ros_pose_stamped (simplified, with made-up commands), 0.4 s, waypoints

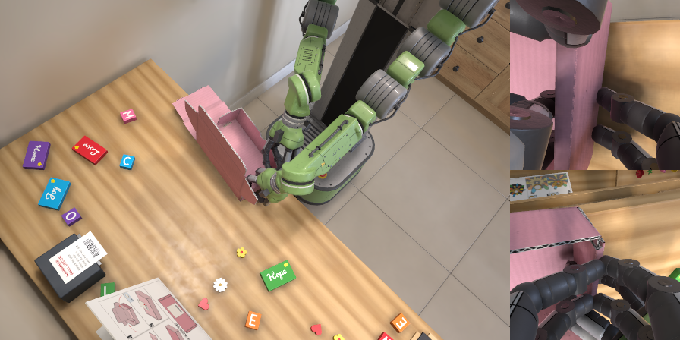R 610 111 89, 43 22 -87, 1 97 25, 0, tips 18 1 142, 18 10 149, -18 4 147, -18 -8 147. L 668 111 23, -1 -37 -93, 4 93 -37, 7, tips 18 7 146, 18 -15 145, -18 -18 145, -18 5 145. Base. Camera 1129 355 1140, -40 -24 -89, -70 70 13
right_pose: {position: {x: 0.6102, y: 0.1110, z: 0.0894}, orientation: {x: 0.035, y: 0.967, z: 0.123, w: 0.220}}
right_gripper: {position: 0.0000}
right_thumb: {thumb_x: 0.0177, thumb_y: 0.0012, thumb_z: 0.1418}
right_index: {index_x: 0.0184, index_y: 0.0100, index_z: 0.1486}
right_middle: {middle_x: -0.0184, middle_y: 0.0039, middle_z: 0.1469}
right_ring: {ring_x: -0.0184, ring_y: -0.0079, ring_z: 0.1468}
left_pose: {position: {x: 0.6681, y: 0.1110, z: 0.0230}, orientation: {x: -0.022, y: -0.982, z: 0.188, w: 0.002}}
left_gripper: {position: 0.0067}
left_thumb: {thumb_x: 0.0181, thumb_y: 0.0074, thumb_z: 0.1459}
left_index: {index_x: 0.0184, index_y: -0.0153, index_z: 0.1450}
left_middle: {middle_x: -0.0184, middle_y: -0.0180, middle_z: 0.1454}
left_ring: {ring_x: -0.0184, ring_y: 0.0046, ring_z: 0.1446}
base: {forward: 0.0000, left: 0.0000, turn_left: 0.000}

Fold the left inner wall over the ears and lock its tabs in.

right_pose: {position: {x: 0.6096, y: 0.1089, z: 0.0739}, orientation: {x: 0.035, y: 0.968, z: 0.117, w: 0.217}}
right_thumb: {thumb_x: 0.0187, thumb_y: -0.0015, thumb_z: 0.1445}
right_index: {index_x: 0.0184, index_y: -0.0046, index_z: 0.1426}
right_middle: {middle_x: -0.0184, middle_y: -0.0049, middle_z: 0.1431}
right_ring: {ring_x: -0.0184, ring_y: 0.0011, ring_z: 0.1430}
left_pose: {position: {x: 0.6684, y: 0.1109, z: 0.0225}, orientation: {x: -0.020, y: -0.982, z: 0.190, w: 0.004}}
left_gripper: {position: 0.0000}
left_thumb: {thumb_x: 0.0181, thumb_y: 0.0006, thumb_z: 0.1427}
left_index: {index_x: 0.0184, index_y: -0.0110, index_z: 0.1434}
left_middle: {middle_x: -0.0184, middle_y: -0.0114, middle_z: 0.1429}
left_ring: {ring_x: -0.0184, ring_y: 0.0007, ring_z: 0.1431}
base: {forward: 0.0001, left: -0.0001, turn_left: 0.000}
